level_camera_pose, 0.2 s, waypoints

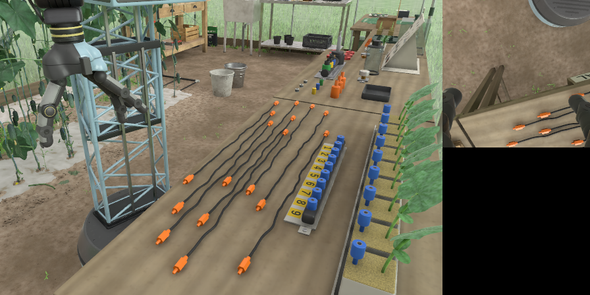R -289 306 706, 4 100 -2, 72 -1 69, 149, tips 0 -87 176, 30 124 157, 0 85 179, -30 124 157. Base. Camera 495, 0 45 89, 100 -1 0
R428576426504600498572499569149t500500500i500500500m500500500r500500500 B500500500

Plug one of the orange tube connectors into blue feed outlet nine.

R438570426514599493565496576131t500510499m500490499
